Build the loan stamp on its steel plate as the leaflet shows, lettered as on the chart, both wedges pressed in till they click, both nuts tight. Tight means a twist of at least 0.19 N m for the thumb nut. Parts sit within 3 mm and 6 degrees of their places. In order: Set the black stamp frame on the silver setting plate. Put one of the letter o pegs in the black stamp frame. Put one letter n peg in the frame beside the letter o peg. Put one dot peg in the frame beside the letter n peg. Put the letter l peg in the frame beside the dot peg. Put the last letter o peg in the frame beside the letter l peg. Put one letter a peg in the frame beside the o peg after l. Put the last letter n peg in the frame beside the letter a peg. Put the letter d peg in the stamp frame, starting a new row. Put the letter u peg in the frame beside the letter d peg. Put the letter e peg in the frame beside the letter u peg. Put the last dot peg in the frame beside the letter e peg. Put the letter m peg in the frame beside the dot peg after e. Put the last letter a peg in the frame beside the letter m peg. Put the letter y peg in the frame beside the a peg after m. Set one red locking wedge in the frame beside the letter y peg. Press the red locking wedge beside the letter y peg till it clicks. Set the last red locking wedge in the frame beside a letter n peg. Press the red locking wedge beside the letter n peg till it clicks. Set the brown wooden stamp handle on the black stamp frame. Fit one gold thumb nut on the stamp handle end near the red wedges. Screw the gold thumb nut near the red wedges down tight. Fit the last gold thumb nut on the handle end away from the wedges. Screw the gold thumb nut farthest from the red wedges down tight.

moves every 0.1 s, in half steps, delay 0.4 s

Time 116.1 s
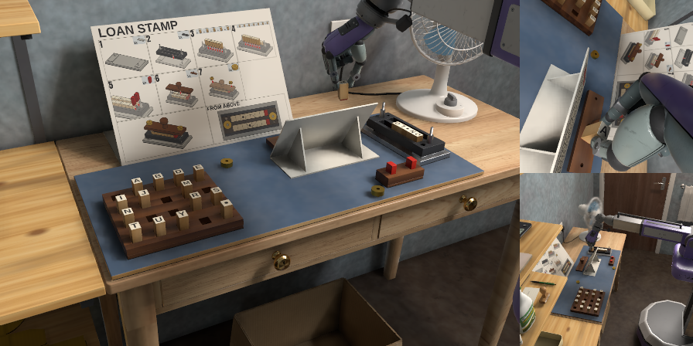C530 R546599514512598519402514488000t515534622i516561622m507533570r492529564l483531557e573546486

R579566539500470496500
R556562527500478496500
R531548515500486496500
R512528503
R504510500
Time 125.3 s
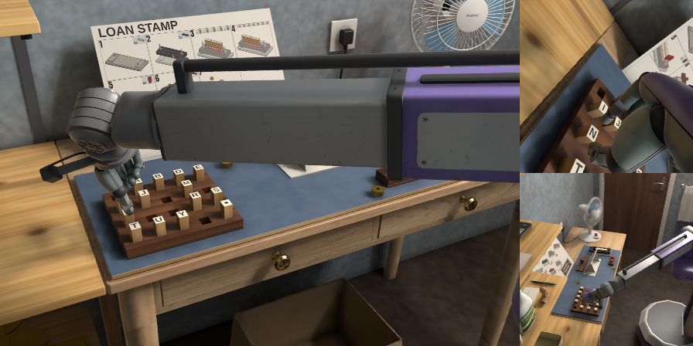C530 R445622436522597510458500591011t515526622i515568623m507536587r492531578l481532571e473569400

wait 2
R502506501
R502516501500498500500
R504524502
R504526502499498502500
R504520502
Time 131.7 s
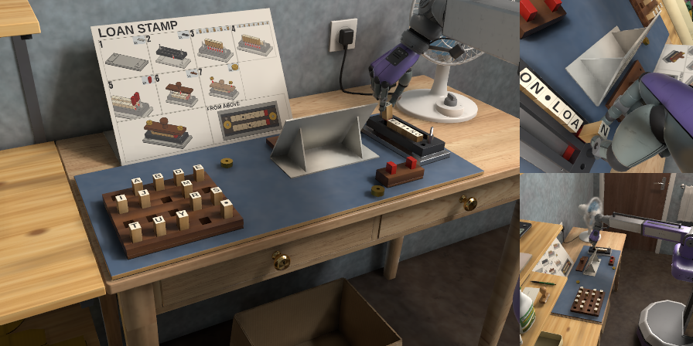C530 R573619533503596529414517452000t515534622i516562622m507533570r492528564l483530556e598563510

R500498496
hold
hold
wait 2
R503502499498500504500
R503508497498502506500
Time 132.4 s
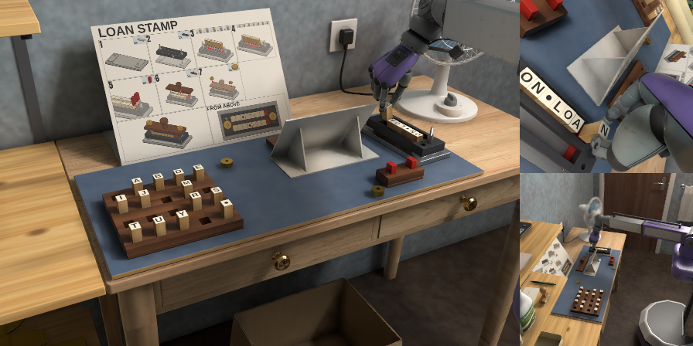C530 R573619533503596529414518452000t515534622i516562622m507533570r492528564l483530556e597563510

R503510497
R502506496
R497502497
R495500496498500499500
R495500496495502502500
R503502499490502509500
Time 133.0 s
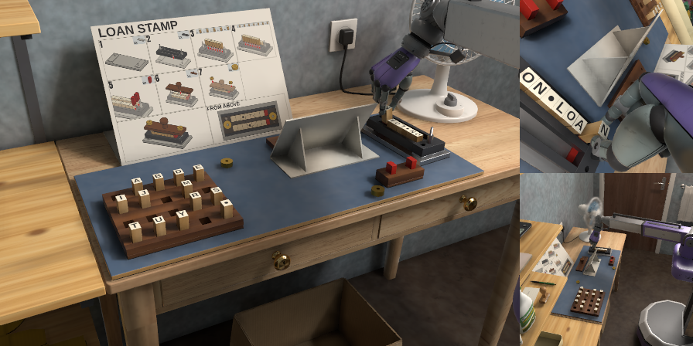C530 R573621533501596528413515453000t515534622i516562622m507533570r492528564l483530556e599565510

R510504502486500514500
R511508505485500516500
R510508502488500514500
R509510499493500512500
R507510499496500509500
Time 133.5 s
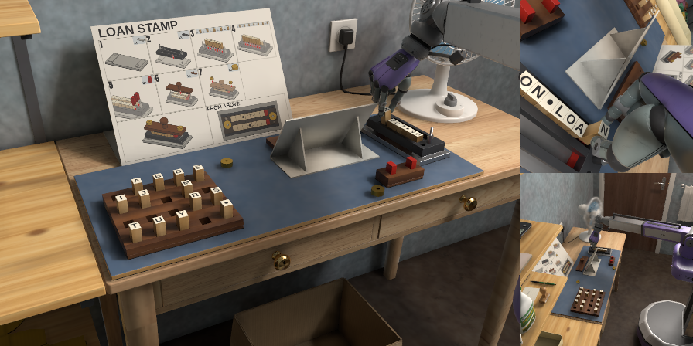C530 R573622532499597524412510453000t515534622i516561622m507533570r492528564l483530556e599566511

R503510497
R503508499
R501508498
hold
hold
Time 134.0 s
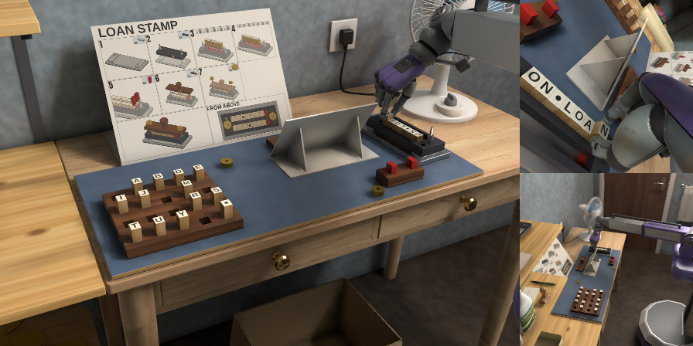C530 R574625533489598516412497453000t515534622i516561622m507533570r492528564l483530556e605571516

hold
Rt502510497i501491498
Rt500503499i500497499r500500499
Rt500499500i501500500r500499500
Ri500501500r499500500
Rt500499500r500501500
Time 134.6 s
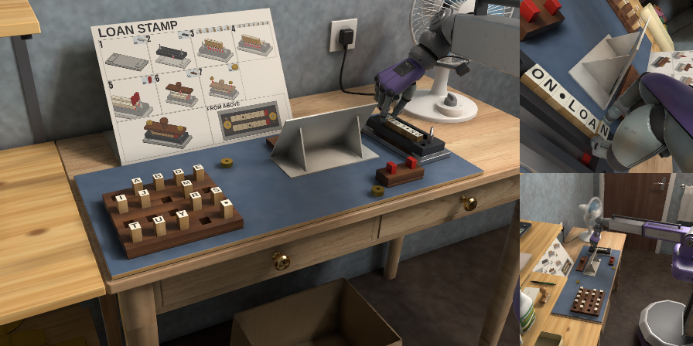C530 R574626532488598516412497453000t515534622i516562622m507533570r492528564l483530556e605573516

Rt500499500i500501500r500501500
Rt500498500i500501500
Rr500500499
Rt500498500i500502500m500500503r500500502l500500502
R501496498t500496500i499503500m500502505r500501505l500500505
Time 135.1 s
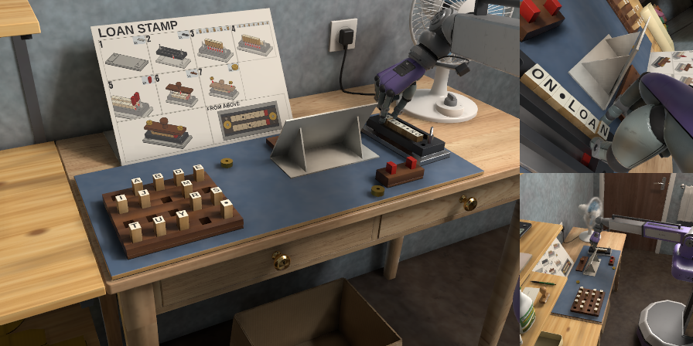C530 R574626532488598516412497453001t515532622i516564622m507533571r492528565l483530556e605573516

R501492498i499504501m500502507r500501506l500501510
R501484498i499502501m500502511l500501506
R496474494500502500500m500500508r500501503
R473450482498514499500m500501504r499501503l500500502
R446434467498526499500m499501504l500501503
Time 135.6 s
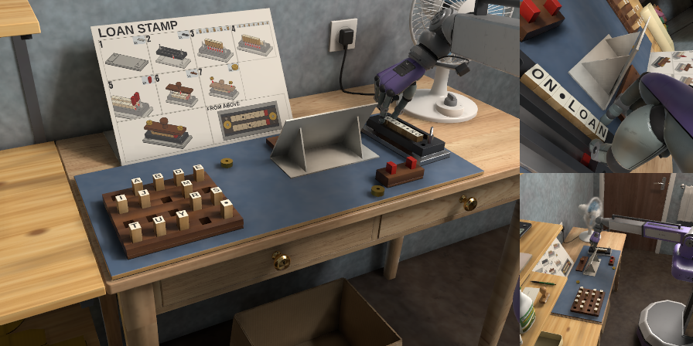C530 R574626532488598516412497453005t515529622i516566622m507533573r492529567l483530558e605573516

R424432454498534499500i500501500r500501503
R411438447500538500500m500501503r500501503l500501502
R403448446499540502500r500501503l500501502
R403456446499540502500l500500504
R402464443499540502500
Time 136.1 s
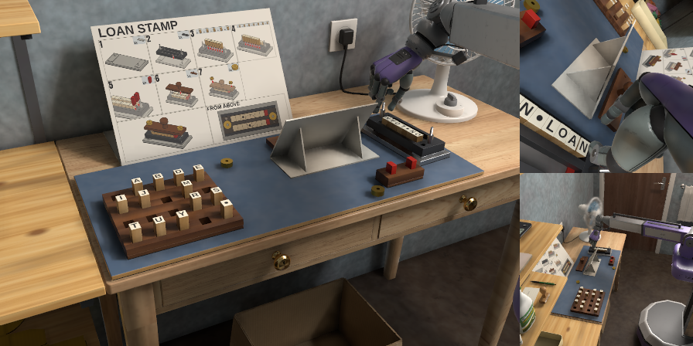C530 R569618530490598516408497461010t515527622i515568623m507535584r491530574l482531565e601565511

R400470442499540502500l500500502
R398476442499542502500
R398482442497540501500
R397486441497540501500
R397490441500540500500
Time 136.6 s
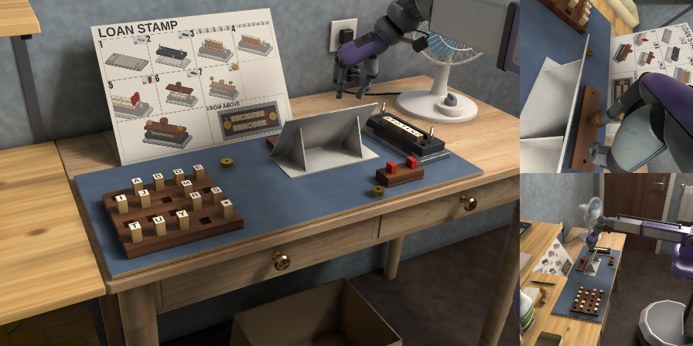C530 R546605517497598517400498494011t515526622i515569623m507536586r491532578l482532570e582555489

R398494442500540500500
R398500442499540502500
R398512442499542502500
R400524442499542502500
R401532445500540500500
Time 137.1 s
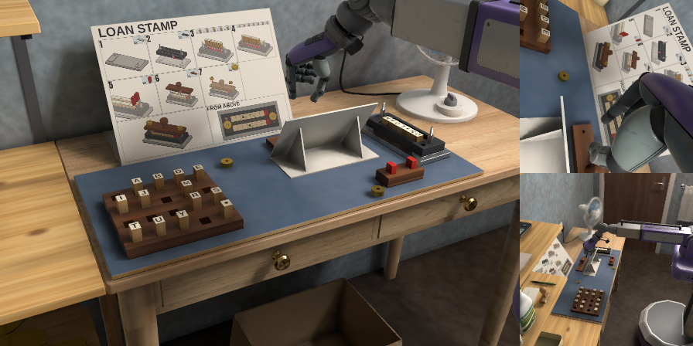C530 R520601502503599515404498529011t515526622i515569623m507536586r491532578l482532570e559551468

R401536445498540499500
R403534446499540502500
R402536443499542502500
R404536444499540502500
R407536447497538501500
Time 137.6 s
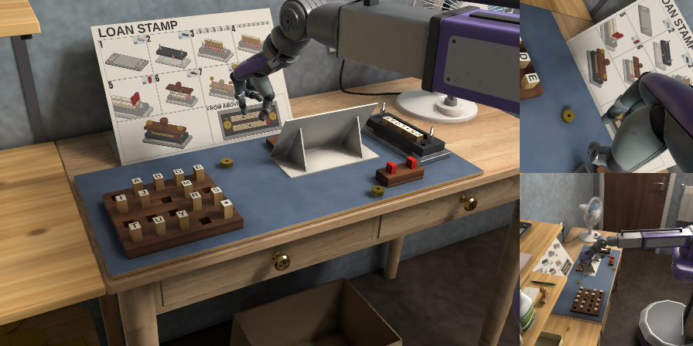C530 R494606488508599513420499560011t515526622i515569623m507536586r491532578l482532570e532555449

R423544456497534501500
R444546469500528500500
R471530482500516500500
hold
hold
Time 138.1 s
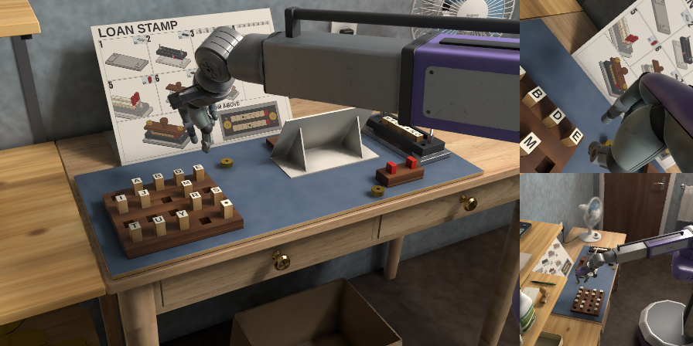C530 R468617473512599507448500585011t515526622i515569623m507536586r491532578l482532570e499565433

hold
hold
hold
R502498501
R504498502
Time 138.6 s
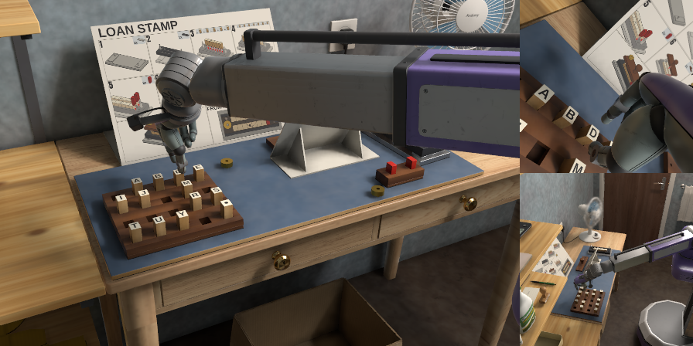C530 R462622470512599506457500590011t515526622i515569623m507536586r491532578l482532570e493568431

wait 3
R502508501
R502518501
R502526501
R502524501
R502514501
hold
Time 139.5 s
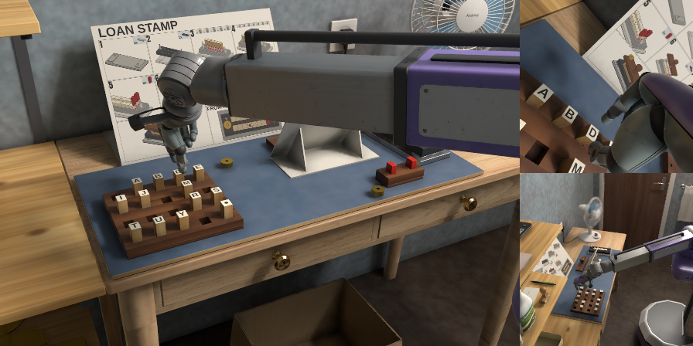C530 R462623470512599506457500590011t515526622i515569623m507536586r491532578l482532570e493569431

R503498499
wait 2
Rt500503500i500495499
Rt500505500i500494499
hold
Rt500504500i500500501
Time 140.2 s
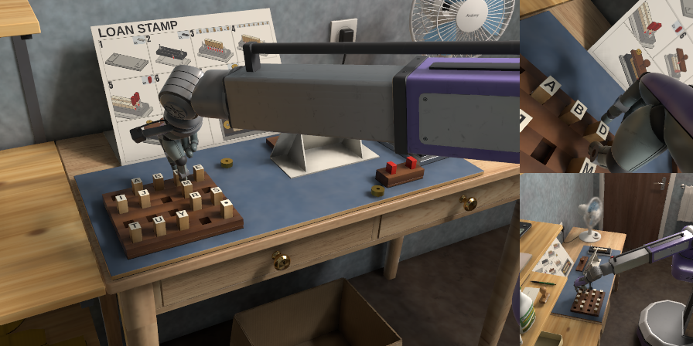C530 R462628470512599506457500590011t515526622i515569623m507536586r491532578l482532570e493573431

Rt500504500
Rt500504500
Rt500504500i500497499
Rt500499500i501495499
Rt500503499i500496500
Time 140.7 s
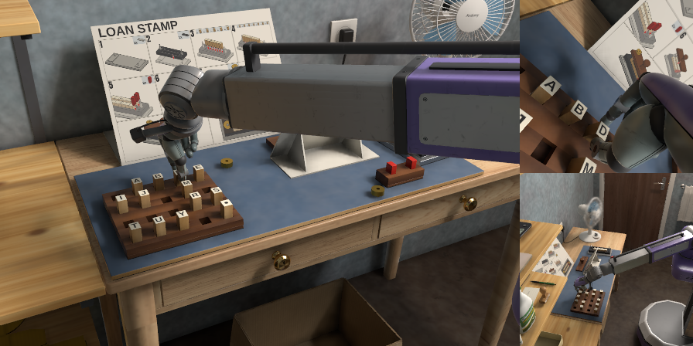C530 R462628470512599506457500590003t515532622i515564622m507536586r491532578l482532570e493573431

Rt501509497i501493499m500499497r500499496l501500498
Rt502515494i502489497m500498496l501499496
Ri502488497m500498496r500499496l502499496
Rt502514495i502486497m500498496r500499496l502499496
Rt501512496m500498496r500499496l501500496
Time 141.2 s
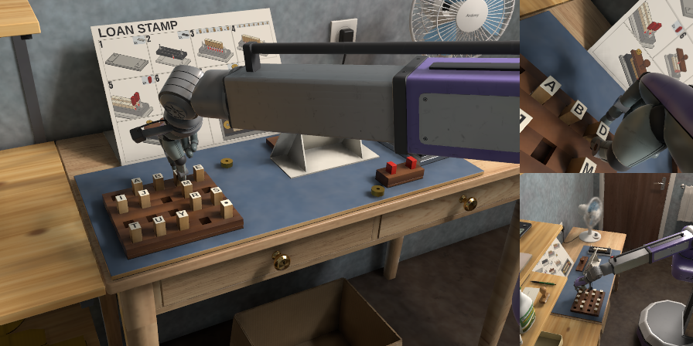C530 R462628470512599506457500590001t515533622i516563622m507536586r491532578l482532570e493573431

Rm500499496r500499496l501499496
Rm500499496r500499496l501499496
Rt502514495i502488497m500499496r500499496l501500496
R501492498m500499496r500499496
R501460498m500499496r500499496
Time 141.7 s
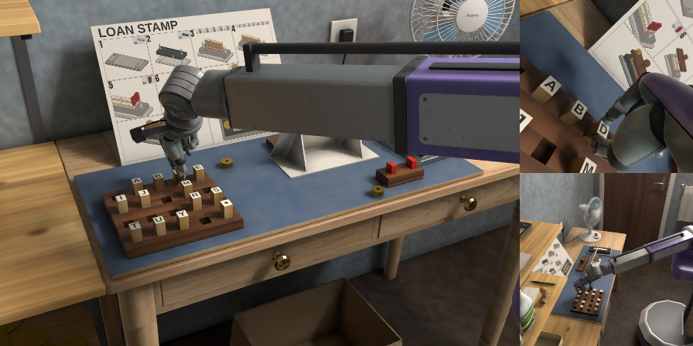C530 R462628470512599506457500590000t515535622i516562622m507533580r492530572l483531563e493573431

R506428500500498500500m500500496r500500496l500501499
R532412511501486498500
R563420521499472497500
R589436530497464497500m500500498r500500497
R603452533498462495500
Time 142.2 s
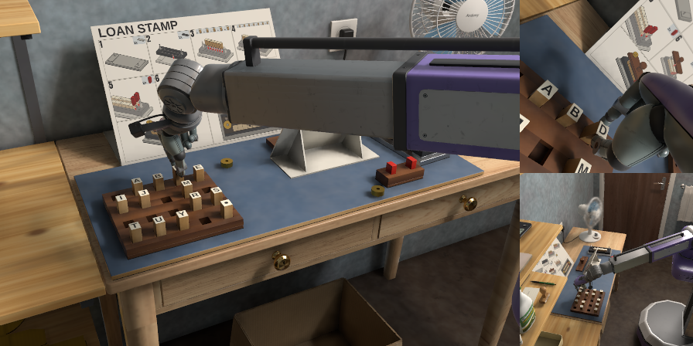C530 R462623470512599506457500590000t515534622i516562622m507532574r492528567l484531558e493571431

R608460537500462496500
R610462538500462496500
R610460538497462497500
R611462536498462495500
R612462537498462495500
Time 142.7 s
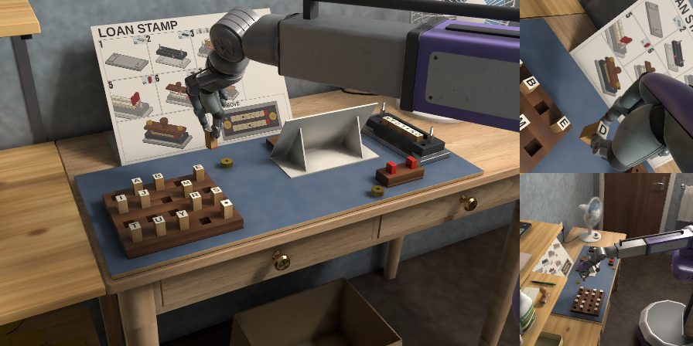C530 R481607477514599508435503576000t515534622i516562622m507532570r492529565l483531557e512556437

R612466537500462496500
R614476538498462495500
R612486539498462495500
R615498540498460495500
R615504540498460495500
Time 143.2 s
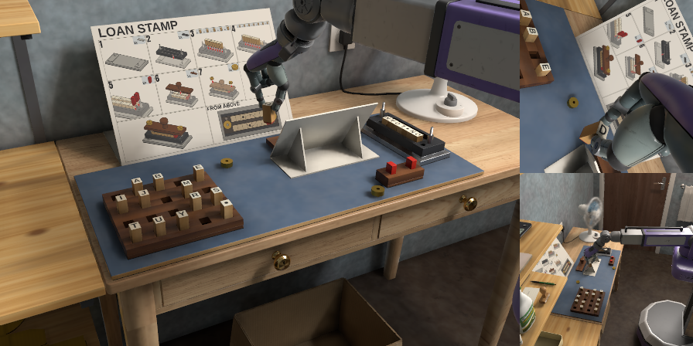C530 R508598486514598512414506551000t515534622i516562622m507532570r492529565l483531557e540547449

R616508538498462495500
R614512538498462495500
R614518538498462495500
R612526539498462495500t503515495i501489497
R610532538499462493500
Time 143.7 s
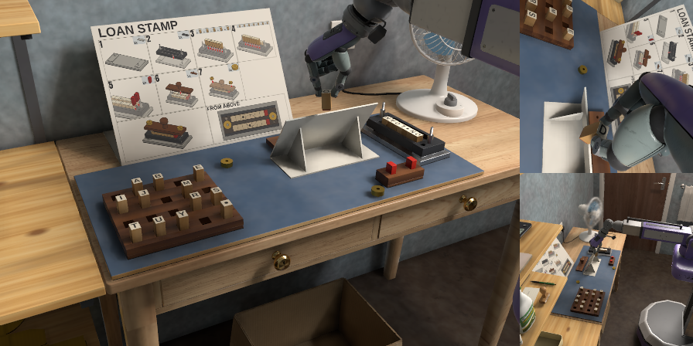C530 R536596496512598515402509519000t515534622i516562622m507532570r492529565l483531557e566544462

R610538538499462493500
R608540537498462495500
R609544535498462495500
R604546536499462493500
R597550533499464493500
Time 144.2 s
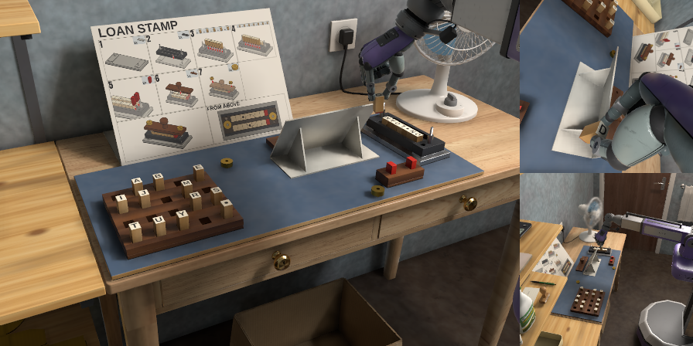C530 R563602506510598518402513486000t516534622i516562622m507532570r492529565l483531557e589548478

R568548523500474496500
R539544511500484496500
R514526503
R504510500
R501500498500500500500
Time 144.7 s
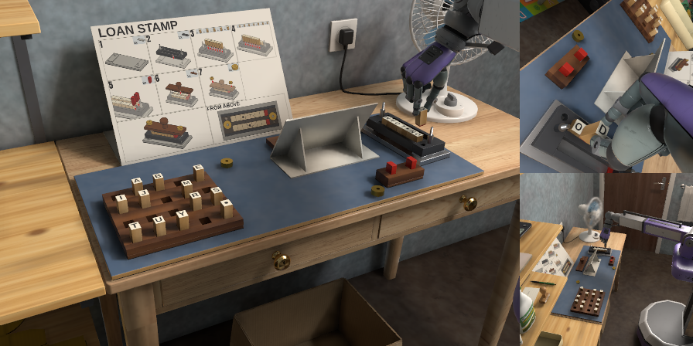C530 R588614514507598520412516456000t516534622i516562622m507532570r492529565l483531557e608557494

hold
hold
R501500498501500498500
R500506500502498496500
R500510500503498497500
R498508499503498499500
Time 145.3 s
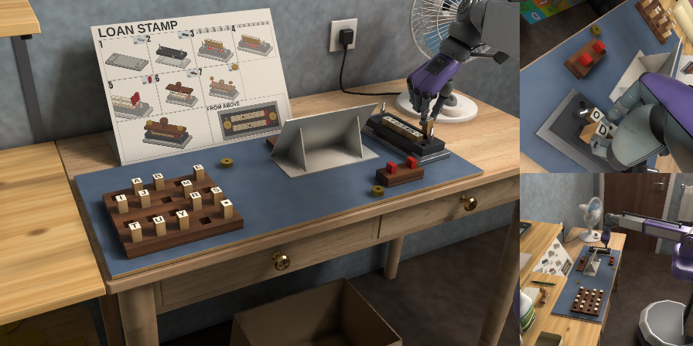C530 R591619515508598520414516452000t516534622i516562622m507532570r492529565l483531557e611562497

R497504497
R495502496
R493502495496500498500
R499502497492500503500
R506502502487500510500
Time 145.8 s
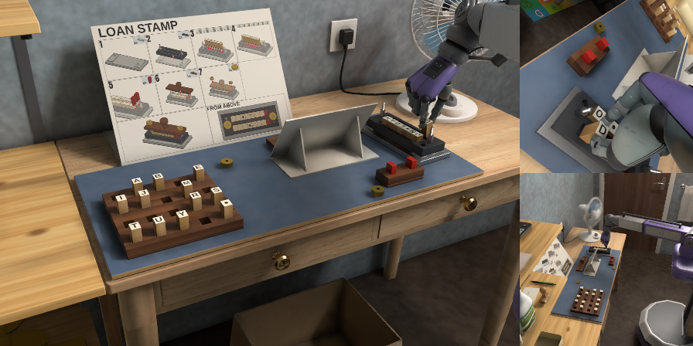C530 R591621515509597521415519451000t516534622i516562622m507532570r492529565l483531557e610564497

R511504505485502516500
R511506505485500516500
R513508501490500515500
R511510500491500516500
R509510499493500512500
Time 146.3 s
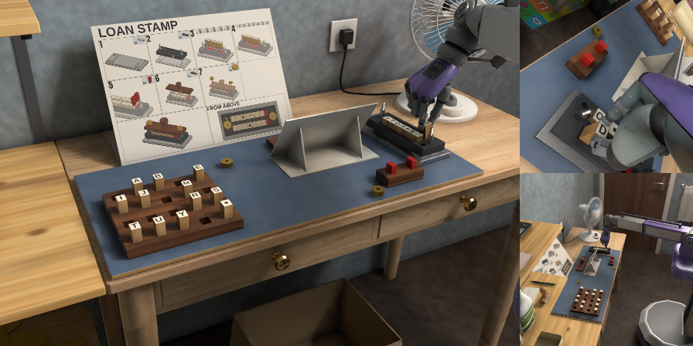C530 R591622515505599515414513450000t516534622i516562622m507532570r492529565l483531557e611565499

R506510500t501515494
R503510499
R501510498
R501508498
hold
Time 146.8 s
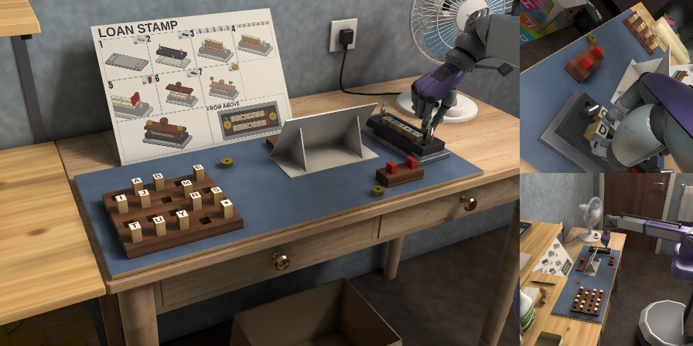C530 R593625516494600507414498450000t516534622i516562622m507532570r492529565l483531557e619571504

hold
R503498499
hold
Rt501511496i501492498l501500500
R504498500t500503499i500498500r500500499l500499500
R506498502t500499500i500499500r500500501l500500501
R506496502i500499500r500500501l500500501
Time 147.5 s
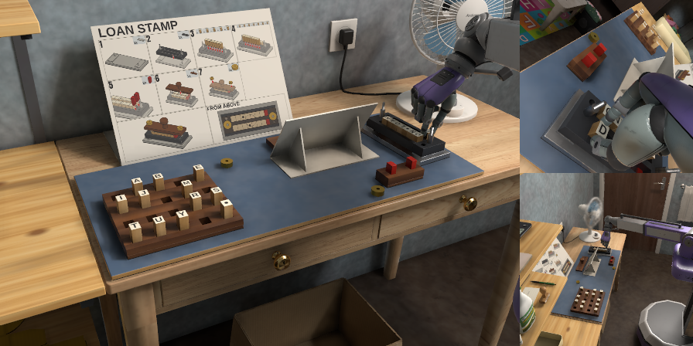C530 R593626516494600507414498450000t516534622i516562622m507532570r492529565l483531557e619573504

R504492502t500498500i500499500r500500499
R503486499t500498500i500499500r500500499
R495474496500504500500t500496500i500501500
R471454480500512500500t500494500i500504500m500500505r500500503l500500502
R444440462500522500500m500502511r500500505l500500509
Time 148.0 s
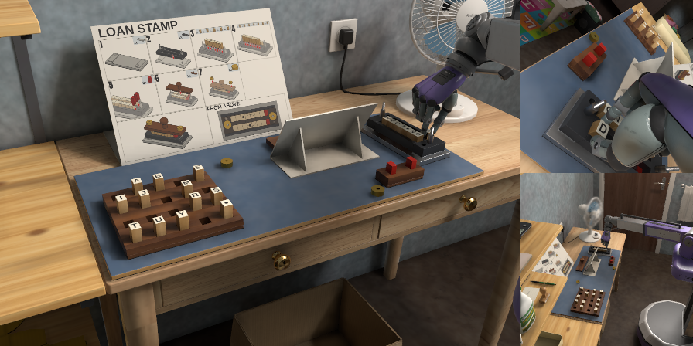C530 R593626516494600507414498450000t515534622i515565623m507532570r492529566l483531557e619572505

R419448445502530501500i500502500m500502508r499502509l499500506
R406466438503534499500m500501504l499501509
R401482434502536501500m500501503r499502505
R400490433502536501500m500501503r500501504l500501506
R398496433502536501500m500501503l500501502
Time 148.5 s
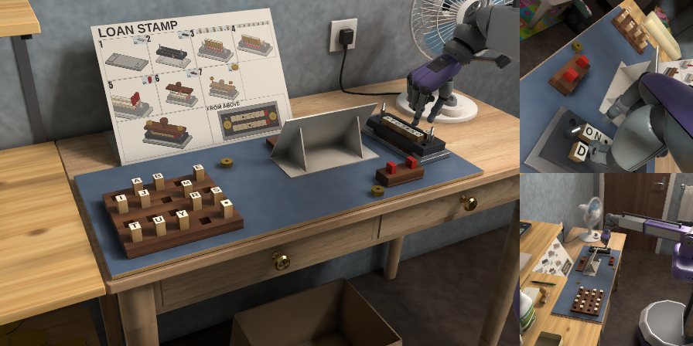C530 R586617511495600507409498459008t515527622i515569623m507533578r492529570l483531562e615565499

R400498433500534500500m500501503l500501502
R398500433502534501500m499501503
R399504435502536501500m499501503
R399504435502536501500m500501503
R399504435501536503500m500501502
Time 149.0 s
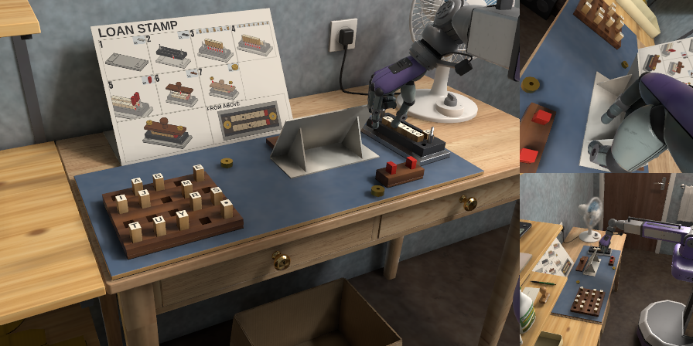C530 R561613495499599510401500488009t515527622i515568623m507535583r492531578l482532569e597561475

R398504433502534501500
R398504433502534501500
R399504435502534501500
R399504435502536501500
R401504436502536501500
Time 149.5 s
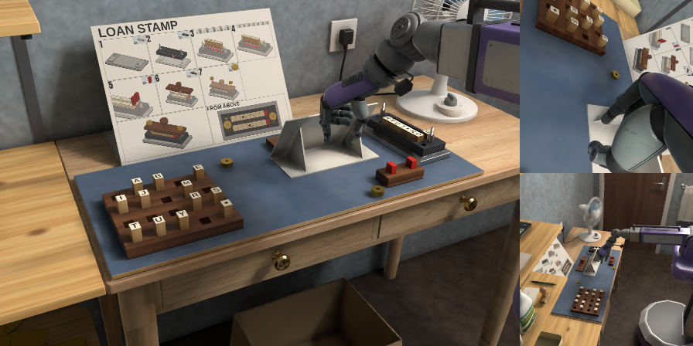C530 R536614479502599510402500519010t515527622i515568623m506536587r492531578l482532570e576561452

R401504436502534501500
R399504435502534501500
R400504433502536501500
R400502433501536503500
R399502435501536503500
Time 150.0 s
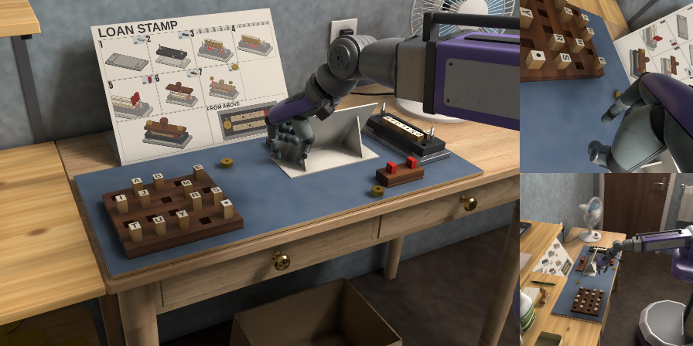C530 R508616462507599510413501550010t515527622i515568623m506536587r492531578l482532570e548562428

R401502436500536500500
R399504435500536500500
R399504435502534501500
R404506439502534501500
R420518448500530500500
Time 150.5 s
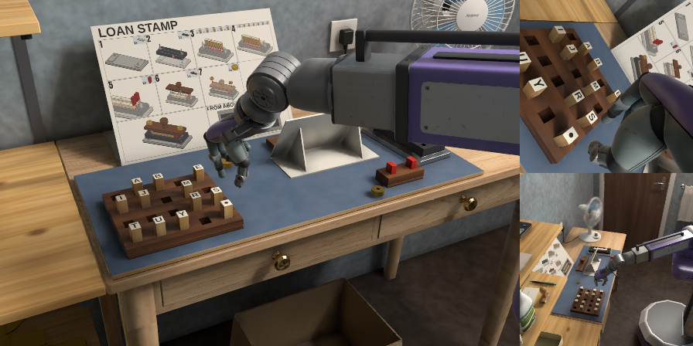C530 R483617445510599509433500574010t515527622i515568623m506536587r492531578l482532570e521563411

R439528460500524500500
R468520478
R490506492500504500500
hold
hold
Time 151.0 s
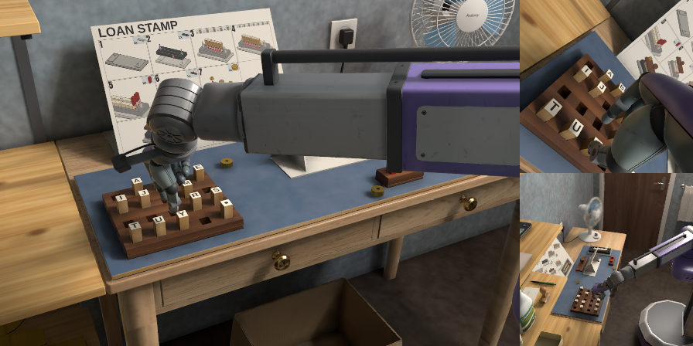C530 R462620432512599507454500589010t515527622i515568623m506536587r492531578l482532570e498566399

R502500501
R502508501
R502520501
R502526501
R502526501499500502500
hold
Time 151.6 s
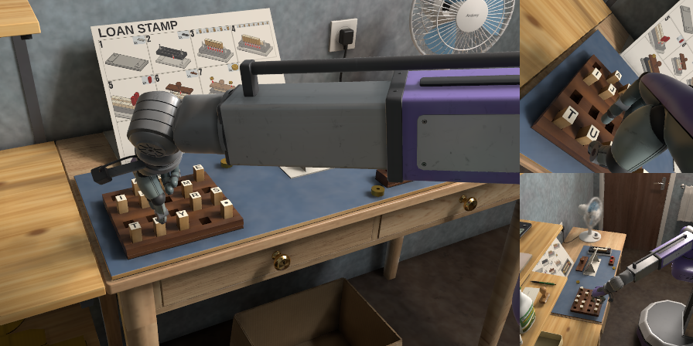C530 R459622430513599506457500590010t515527622i515568623m506536587r492531578l482532570e492568396

R503504499
hold
hold
hold
Rt500503500i500499500
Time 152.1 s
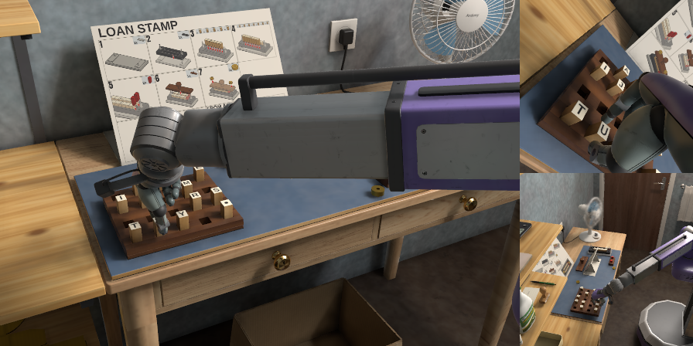C530 R459628431512599506457500590010t515527622i515568623m506536587r492531578l482532570e492573397

Rt500505500i500497500
hold
Rt500504500i500497500
Rt499504500i500496499
Rt500504500i501495499
Rt500499500i500502500
Rt501504498i500498500m500500499r500500499
Rt501510496i501492498m500498496r500499496l501499497
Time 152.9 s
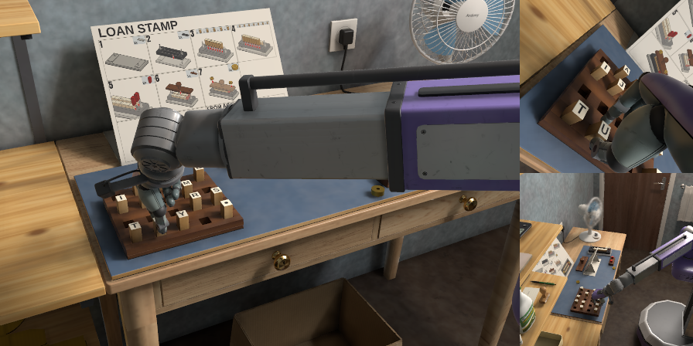C530 R459628430512599506457500590004t515532622i515565623m506536587r492531578l482532570e492573396

Rt501512495i501487497m500498496
Rt501511496i502488497m500498496r500499496l502499496
Rm500498496r500499496l502500496
Rm501498496r500499496l502500496
Rm501499496r500499496l501499496
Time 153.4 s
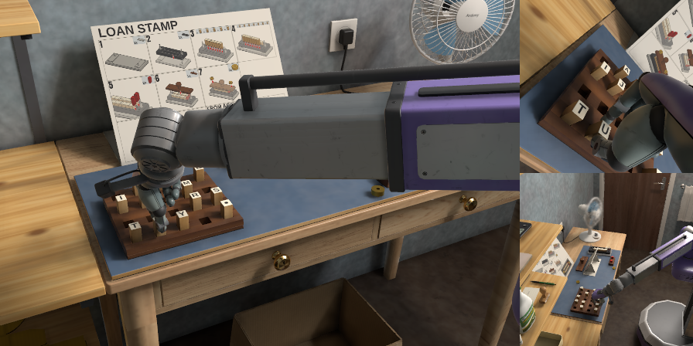C530 R459628430512599506457500590000t515535621i516564622m506535585r492531576l482532568e492573396

Rm500499496r500499496l500499496
R502492501m500499496r500499496l500499496
R502460501m500499496r500499496
R507428505500498500500m500499496r500499496l500500498
R532422522499488497500
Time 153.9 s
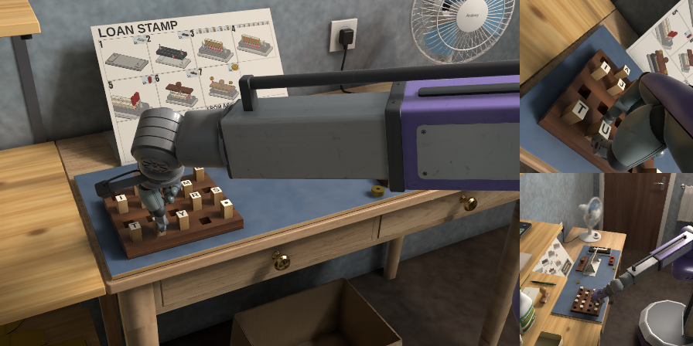C530 R459628430512599506457500590000t515535621i516563622m507533578r492529571l484531561e492573396

R563440541499474497500m500500497r500500497l500501499
R587468557499466497500
R599486564499464497500
R601496569499466497500m500501498r500501498
R604498568499466497500
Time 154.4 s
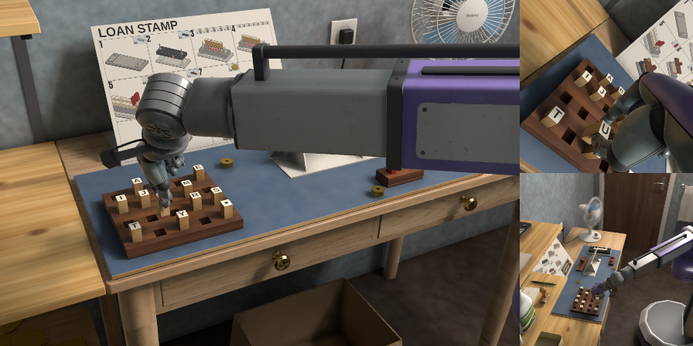C530 R463616433513599506452501588000t515535621i516563622m507532573r492528566l483530557e495564398

R604498568500466496500
R604498568500464496500
R603498570500464496500
R603498570499464497500
R604496568499464497500
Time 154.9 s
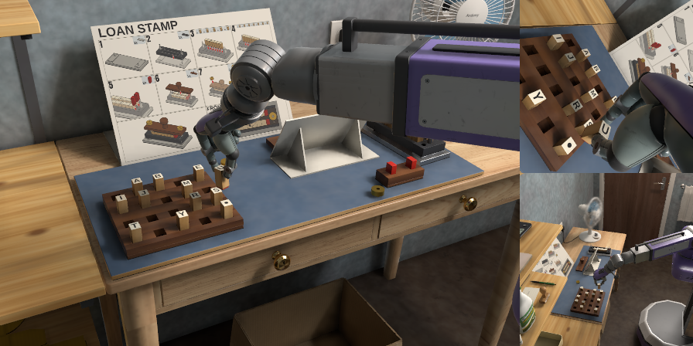C530 R487613449513599509428503569000t515535621i516563622m507533570r492529564l483531557e522560413

R604496568500464496500
R604496568500464496500
R603498570500466496500
R602498567500466496500
R604498568500464496500
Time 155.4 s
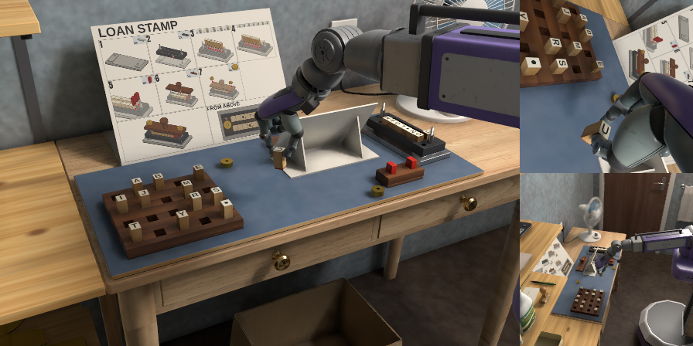C530 R515613468512599512409506541000t515535621i516563622m507533570r492529564l483531556e552559435

R604498568500464496500
R604498568500464496500
R601498569498464495500
R601498569498464495500
R601498569498464495500
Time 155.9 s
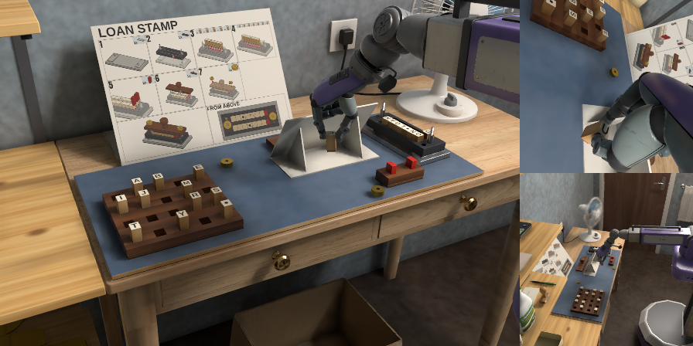C530 R538613484510598515401508515000t515535621i516563622m507533570r492529564l483531556e569558451

R602500567500466496500
R602500567500466496500
R604500568500466496500
R602506567498464495500
R594516562499466493500
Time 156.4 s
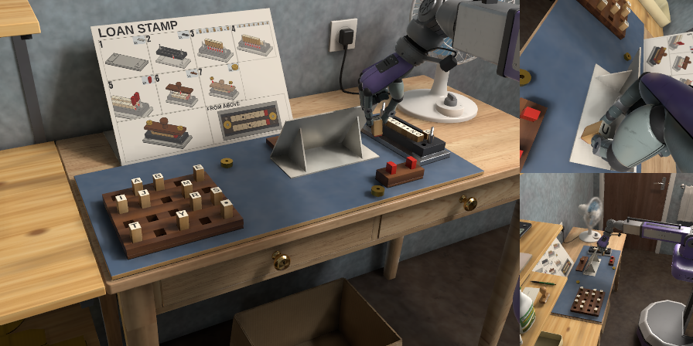C530 R563613501508598517402511484000t515535621i516563622m507533570r492529564l483531556e590558474

R568530545500474496500
R538536524500484496500
R514524508
hold
hold
